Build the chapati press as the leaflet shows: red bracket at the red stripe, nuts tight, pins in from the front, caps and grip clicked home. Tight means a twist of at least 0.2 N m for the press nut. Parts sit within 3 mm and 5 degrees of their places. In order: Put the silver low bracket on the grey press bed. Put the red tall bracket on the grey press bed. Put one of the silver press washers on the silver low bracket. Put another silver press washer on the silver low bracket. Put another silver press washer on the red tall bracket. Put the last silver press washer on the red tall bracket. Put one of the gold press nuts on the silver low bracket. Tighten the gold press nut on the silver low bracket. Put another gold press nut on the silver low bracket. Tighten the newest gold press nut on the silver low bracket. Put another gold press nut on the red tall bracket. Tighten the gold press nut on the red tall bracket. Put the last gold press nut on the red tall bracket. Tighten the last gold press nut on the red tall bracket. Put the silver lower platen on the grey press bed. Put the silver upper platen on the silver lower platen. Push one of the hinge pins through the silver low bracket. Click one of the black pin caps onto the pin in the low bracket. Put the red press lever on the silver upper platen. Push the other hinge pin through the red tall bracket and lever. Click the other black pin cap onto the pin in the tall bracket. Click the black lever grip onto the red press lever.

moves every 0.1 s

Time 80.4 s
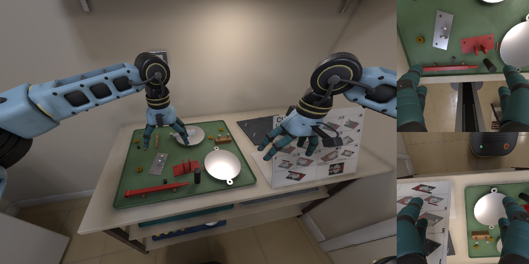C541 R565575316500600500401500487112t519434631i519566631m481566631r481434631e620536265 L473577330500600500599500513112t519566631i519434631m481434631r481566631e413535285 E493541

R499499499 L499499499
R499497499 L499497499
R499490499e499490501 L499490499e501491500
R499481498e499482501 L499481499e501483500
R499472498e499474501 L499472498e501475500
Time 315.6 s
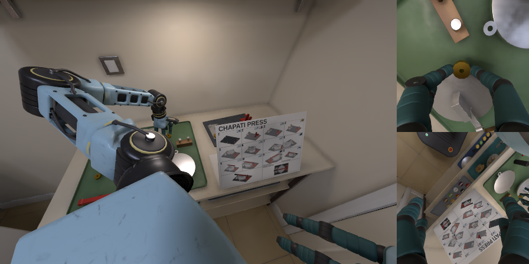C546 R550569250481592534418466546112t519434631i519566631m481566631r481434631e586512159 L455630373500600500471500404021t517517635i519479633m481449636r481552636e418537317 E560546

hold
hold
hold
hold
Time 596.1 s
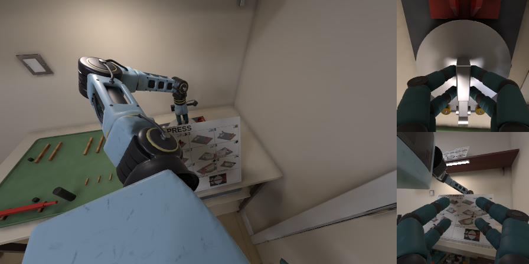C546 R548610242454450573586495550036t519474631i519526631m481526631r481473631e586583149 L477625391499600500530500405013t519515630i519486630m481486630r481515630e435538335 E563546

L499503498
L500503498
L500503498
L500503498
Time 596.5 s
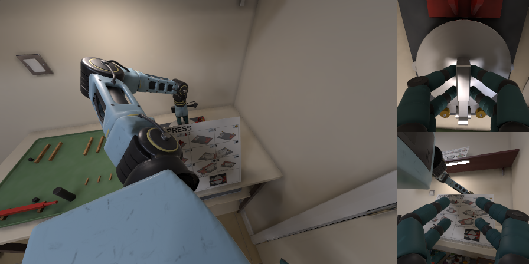C546 R548610242454450573586495550036t519474631i519526631m481526631r481473631e586583149 L477628391499600500530500405013t519515630i519486630m481486630r481515630e435539336 E563546

L500503498
L500503498
L500503498
L499503499
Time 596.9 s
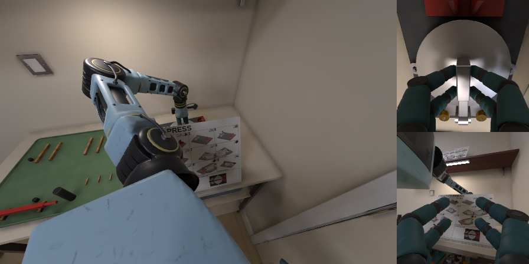C546 R548610242454450573586494550036t519474631i519526631m481526631r481473631e586583149 L477630391499600500530500405013t519515630i519486630m481486630r481515630e436540336 E563546

L499503499
L499502499
hold
L500496498
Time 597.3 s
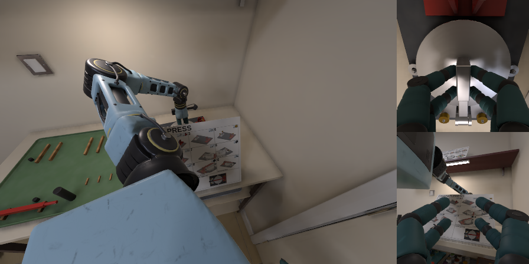C546 R548610242454450573586494550036t519474631i519526631m481526631r481473631e586583150 L477631391499600500530500405013t519515630i519486630m481486630r481515630e436540337 E563546

hold
hold
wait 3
L499499498t500480491i500529483m500529483r500472485
Lt500495498i500508497m500508497r500493497
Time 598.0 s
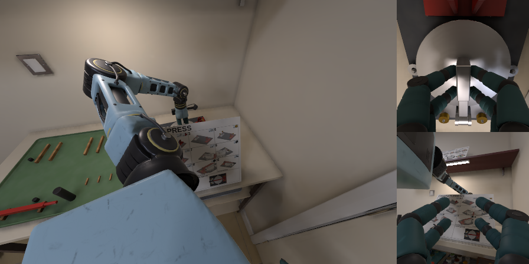C546 R548610242454450573586494550036t519474631i519526631m481526631r481473631e586583150 L477631391499600500530500405013t519515630i519486631m481486630r481516630e436540337 E563546

Lt500502500i500498500m500498500r500502500
Lt500504500i500497500m500497500r500504500
Lt500507500i500492500m500492500r500506500
Lt500509501i500490500m500490500r500509501
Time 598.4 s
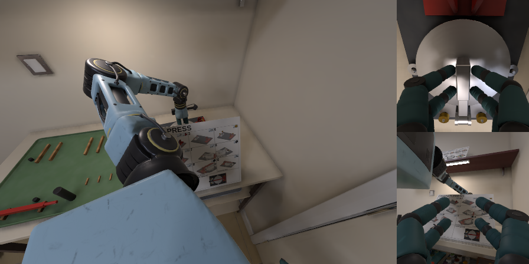C546 R548610242454450573586494550036t519474631i519526631m481526631r481473631e586583150 L477631391499600500530500405024t519521630i519480631m481481631r481520630e436540337 E563546

L500499499t500506501i500492500r500506501
Li500496500m500496500
hold
hold
L500481499t500499500i500501500m500501500r500499500
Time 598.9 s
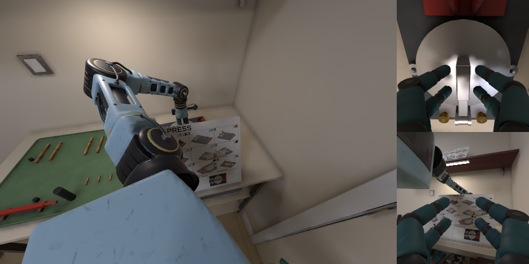C546 R548610242454450573586494550036t519474631i519526631m481526631r481473631e586583150 L477631391499600500530500405034t519525631i519475631m481475631r481525631e436540337 E563546

L500463499500499500500
L502449496501495500500
L504448492500489500500
L509456485500478500500
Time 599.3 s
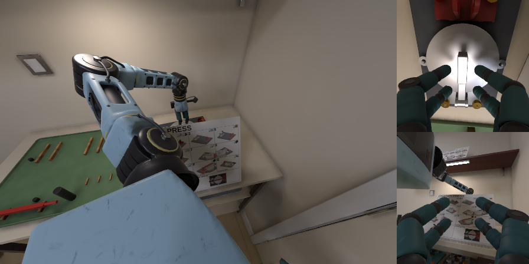C546 R548610242454449573586494550036t519474631i519526631m481526631r481473631e586583150 L477618390499600501535501406033t519524631i519475631m481475631r481524631e434536334 E563546

L513466480500468500500
L516475475500461500500
L518479473499458500500e495492492
L518480472499457499500
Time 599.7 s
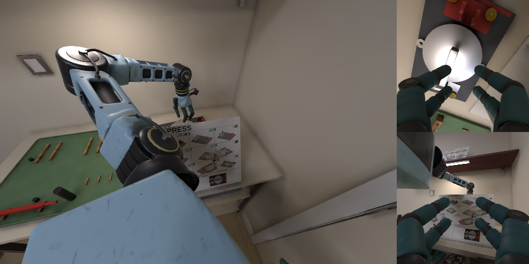C546 R548610242454449573586494550036t519474631i519526631m481526631r481473631e586583150 L482608384499600500568501427033t519524631i519475631m481476631r481524631e432532330 E563546

L518480473499457499500
L518480473500457500500
L518480473500456500500
L518480472499456500500
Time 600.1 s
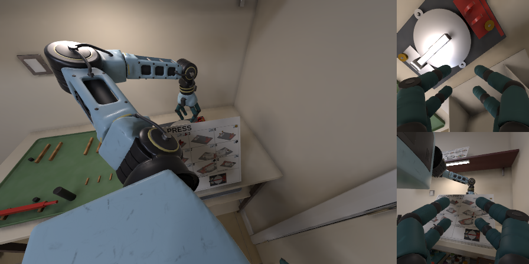C546 R548610242454449573586494550036t519474631i519526631m481526631r481473631e586583150 L489601375499600500595501469033t519524631i519475631m481476631r481524631e431529328 E563546

L518481473500456500500
L513485478501458500500
L506491485504460501500e500492495
L492502500510465503500
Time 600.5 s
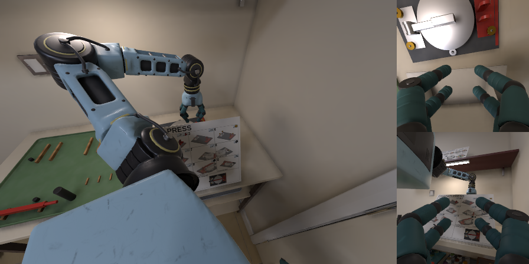C546 R548610242454449573586494550036t519474631i519526631m481526631r481473631e586583150 L494596368499600501598501518033t519524631i519476631m481476631r481524631e431525326 E563546

L477514514515469505500
L463524525520472508500
L454527529522474511500
L446527528523476514500
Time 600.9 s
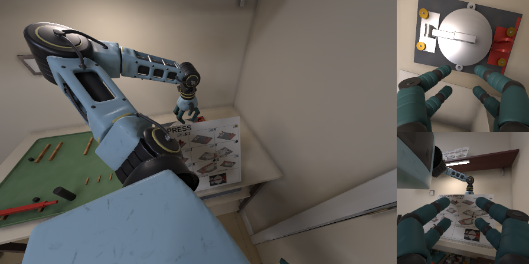C546 R548610242454449573586494550036t519474631i519526631m481526631r481473631e586583150 L484603375487598518586502551033t519524631i519476631m481476631r481524631e432521324 E563546

L441525525522477516500
L437522520522477518500e510494506
L435518515521476519500
L432515508519476521500
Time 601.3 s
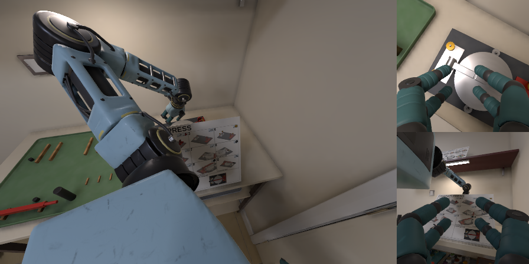C546 R548610242454450573586494550036t519474631i519526631m481526631r481473631e586583150 L463611382462586534569502573033t519524631i519476631m481476631r481524631e435518325 E563546

L431512502518476522500
L431509494516476524500
L432507488515475526500
L434504479512474528500
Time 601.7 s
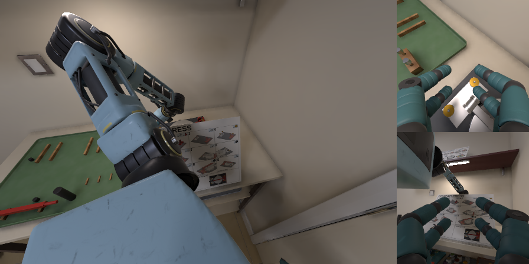C546 R548610242454450573586494550036t519474631i519526631m481526631r481473631e586583150 L440614382433566533545501589033t519524631i519476631m481476631r481524631e439520330 E563546

L436502473511474529500
L440499464508473530500
L445497458506473531500
L450495452504472532500
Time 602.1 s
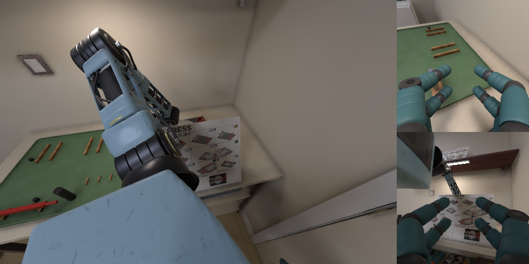C546 R548610242454450573586495550036t519474631i519526631m481526631r481473631e586583150 L419614371408537514516501599033t519524631i519476631m481476631r481524631e443526337 E563546

L457495451503473532500
L470495462501480523500
L485497478500488513500
L495498491
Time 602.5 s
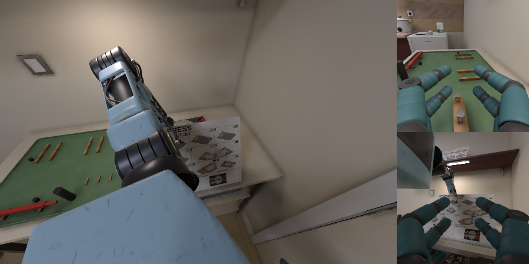C546 R548610242454450573586494550036t519474631i519526631m481526631r481473631e586583150 L408612358401510491491499600033t519524631i519476631m481476631r481524631e445535341 E563546

hold
hold
hold
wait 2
L498500498
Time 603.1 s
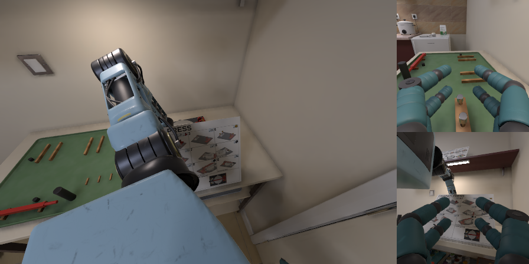C546 R548610242454450573586494550036t519474631i519526631m481526631r481473631e586583150 L408612358401509490490500599033t519524631i519476631m481476631r481524631e445535342 E563546

hold
hold
hold
hold
L502515500
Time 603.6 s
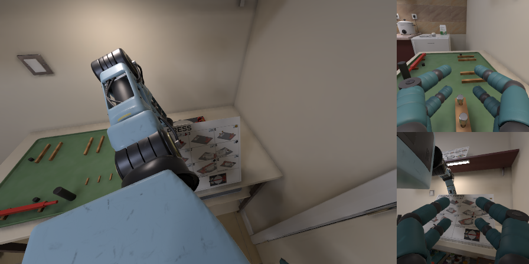C546 R548610242454450573586494550036t519474631i519526631m481526631r481473631e586583150 L407612357401509490490500599033t519524631i519476631m481476631r481524631e445535342 E563546

L503529501
L504539501
L502538500500501500500
L501530499
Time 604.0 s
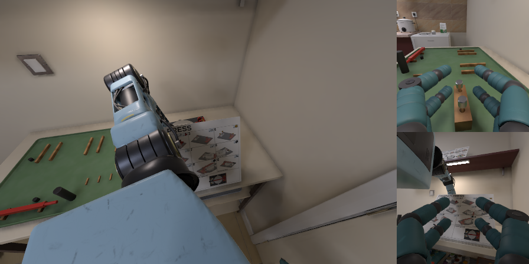C546 R548610242454450573586495550036t519474631i519526631m481526631r481473631e586583150 L408624358401508490490500599033t519524631i519476631m481476631r481524631e446546344 E563546

L500521498500501500500
L500512498
hold
hold
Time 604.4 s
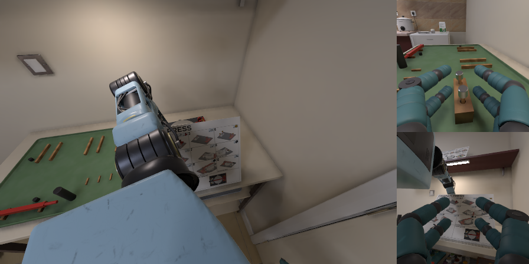C546 R548610242454450573586494550036t519474631i519526631m481526631r481473631e586583150 L408628358401508490490500600033t519524631i519476631m481476631r481524631e447551345 E563546

hold
L499499499
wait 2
Lt500492500i500508500m500508500r500491500
Lt500490500i500510500m500515496r500483495
Lm500517494r500483494
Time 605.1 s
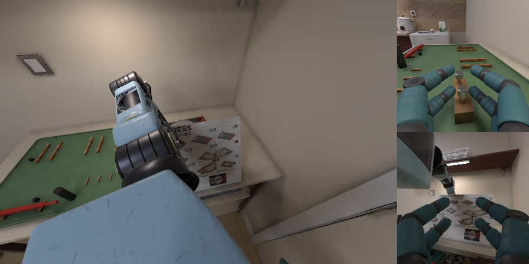C546 R548610242454450573586494550036t519474631i519526631m481526631r481473631e586583150 L408628358401508490490500600018t519517631i519482631m481484630r481514630e447551345 E563546

Lm500517494r500483494
Li500503500m500516493r500484493
Lr500484492
hold
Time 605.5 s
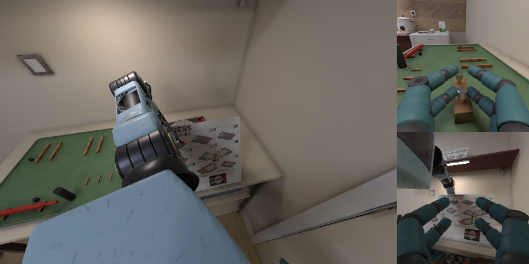C546 R548610242454450573586494550036t519474631i519526631m481526631r481473631e586583150 L408628358401508490490500600012t519514631i519486631m481486629r481512629e447551345 E563546

hold
Lm500516492
Lr500485493
hold
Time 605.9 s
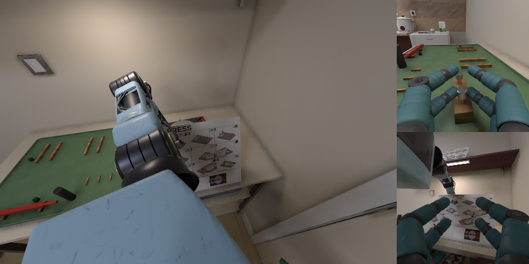C546 R548610242454450573586494550036t519474631i519526631m481526631r481473631e586583150 L408628358401508490490500600012t519514631i519486631m481486629r481512629e447551345 E563546

hold
L500493499
L500486499
L500481499
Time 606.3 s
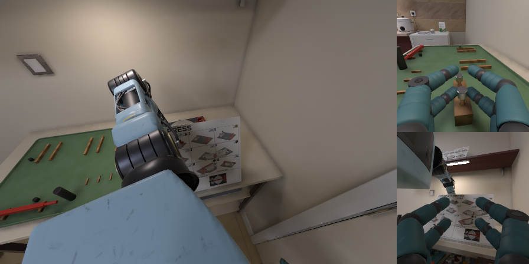C546 R548610242454450573586494550036t519474631i519526631m481526631r481473631e586583150 L408626358401508490490500600012t519514631i519486631m481486629r481512629e447550345 E563546

L500478499
L500473498
L500467498500499500500e494470492
L500462495502496497500e490465487
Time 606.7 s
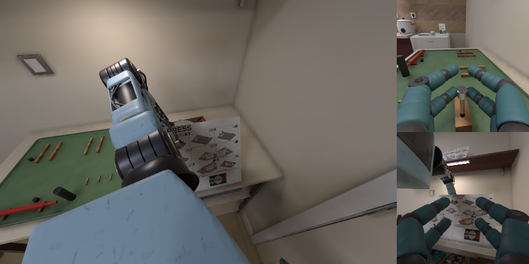C546 R548610242454449573586494550036t519474631i519526631m481526631r481473631e586583150 L409617358401509490490500600012t519514631i519486631m481486629r481512629e446542344 E563546

L501461491505491493500e490459483
L504468485509484487500e489457479
L507477481513477482500e487461476
L512487480517473479500
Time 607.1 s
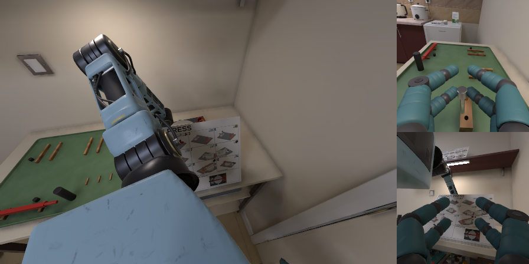C546 R548610242454449573586494550036t519474631i519526631m481526631r481473631e586583150 L410607353407525475472493596012t519514631i519486631m481486629r481512629e442528337 E563546

L515494483519470478500
L519498489521470479500
L523501496523469481500
L525503504525469483500
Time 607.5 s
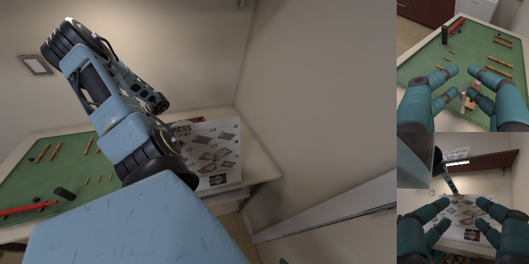C546 R548610242454449573586494550036t519474631i519526631m481526631r481473631e586583150 L418608350428554456439481577012t519514631i519486631m481486629r481512629e437521329 E563546

L526505511526469485500
L525507519528469487500e486502487
L522509525529470489500e487505489
L519510532530470492500
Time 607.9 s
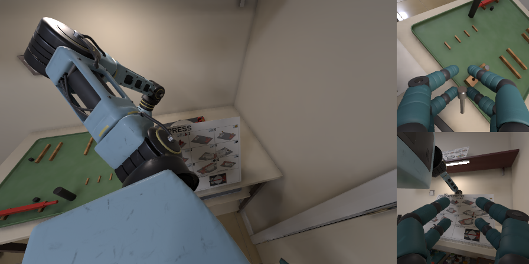C546 R548610242454450573586494550036t519474631i519526631m481526631r481473631e586583150 L426611356453576456415472544012t519514631i519486631m481486629r481512629e433520324 E563546

L514511537530470495500
L509512543531470498500
L504513546531470500500
L497513548531470503500
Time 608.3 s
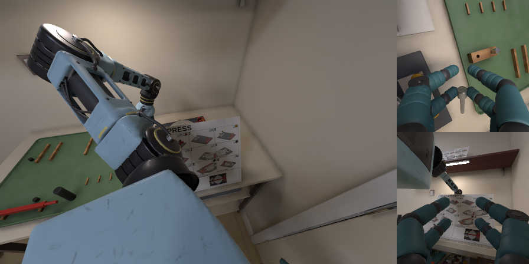C546 R548610242454450573586494550036t519474631i519526631m481526631r481473631e586583150 L429615370467590471406466502012t519514631i519486631m481486629r481512629e431522324 E563546

L490514548531470505500
L484514549530470507500e504511511
L481514546529472509500e505513513
L485509533521480507500
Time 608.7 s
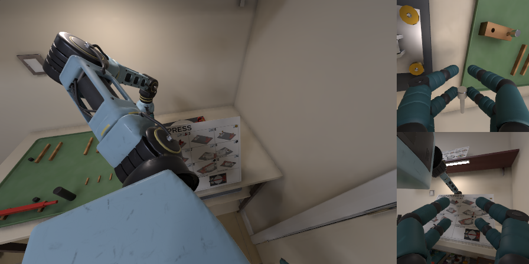C546 R548610242454450573586494550036t519474631i519526631m481526631r481473631e586583150 L424620387466593490416465460012t519514631i519486631m481486629r481512629e433526328 E563546

L491505518
hold
hold
L499499499
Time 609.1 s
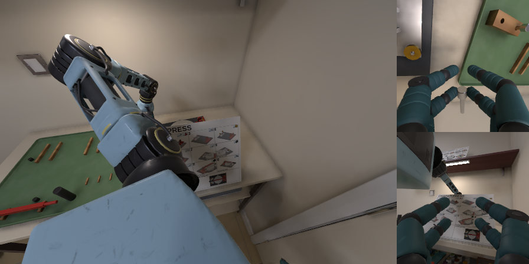C546 R548610242454450573586494550036t519474631i519526631m481526631r481473631e586583150 L423621390464593494419466453012t519514631i519486631m481486629r481512629e433527329 E563546

L499499499501500500500
hold
L500499499
B497497495
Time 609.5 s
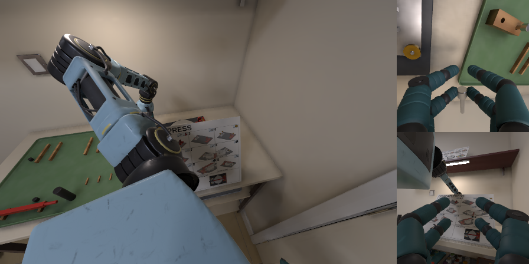C546 R548610242454450573586494550036t519474631i519526631m481526631r481473631e586583150 L423621390464593495419466453012t519514631i519486631m481486629r481512629e433527329 E563546

B489488483
B478476465
B468467449
B462461440
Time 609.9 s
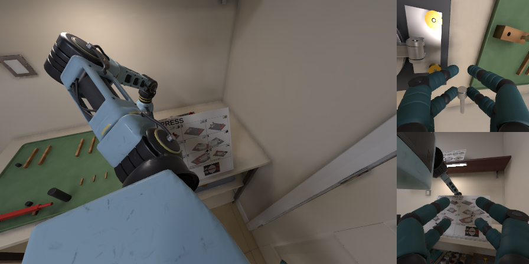C546 R548610241454449573586495550036t519474631i519526631m481526631r481473631e588583153 L423620389464593495419466453012t519514631i519486631m481486629r481512629e431526329 E563546

B462460440
B467465447
B475474460
B487486479
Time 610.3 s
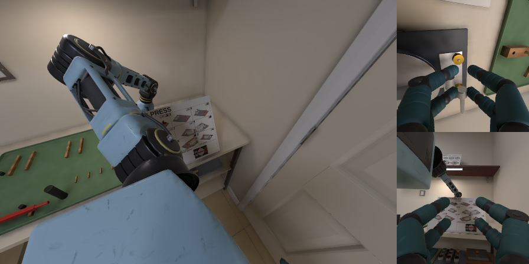C545 R548610243454449573586494550036t519474631i519526631m481526631r481473631e587583154 L423620391464593495419466452012t519514631i519486631m481486629r481512629e433527332 E563546

hold
hold
hold
hold
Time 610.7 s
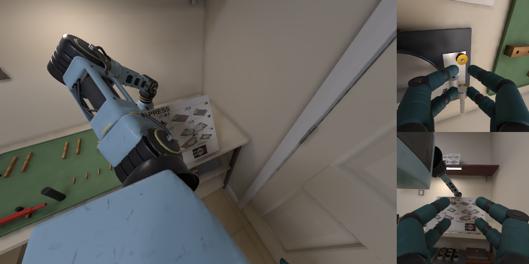C546 R548610242454450573586495550036t519474631i519526631m481526631r481473631e586583149 L423621389464593494419466453012t519514631i519486631m481486629r481512629e433527328 E563546

hold
hold
hold
hold
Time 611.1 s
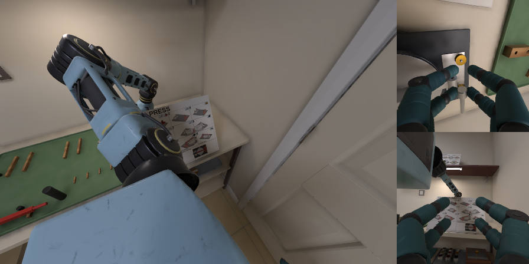C546 R548610242454450573586494550036t519474631i519526631m481526631r481473631e586583150 L423620390464593495419466453012t519514631i519486631m481486629r481512629e433527329 E563546

L508510489
L515521477499500500500
L519528471
L517529474499499499500
